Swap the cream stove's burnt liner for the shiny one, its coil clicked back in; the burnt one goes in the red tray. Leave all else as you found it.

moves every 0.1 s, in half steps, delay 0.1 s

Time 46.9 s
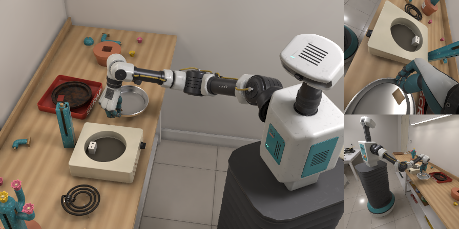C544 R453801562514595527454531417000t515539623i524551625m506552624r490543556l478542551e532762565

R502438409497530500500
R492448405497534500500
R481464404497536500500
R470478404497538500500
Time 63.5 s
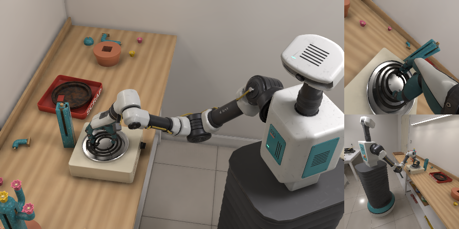C544 R443793518500600500401500514063t515508624i524585625m506586625r490540566l479539559e532788530

R501514499
hold
Rt500501501
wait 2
R504518499m501500501
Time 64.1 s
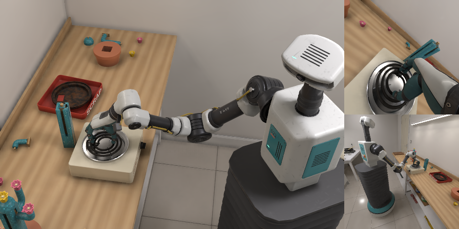C544 R443793518500600500401500514063t515508624i524585625m506585625r490540566l479539559e532788530

R504524499
R504528499
R503534497
R503536497
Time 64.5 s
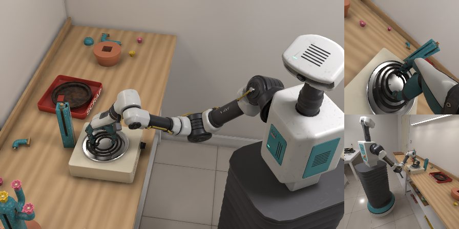C544 R443793518500600500401500514063t515508625i524585625m506585625r490540566l479539559e532788530

R504538499
R504538499
hold
R503538497m500500502
hold
Rt500502500
hold
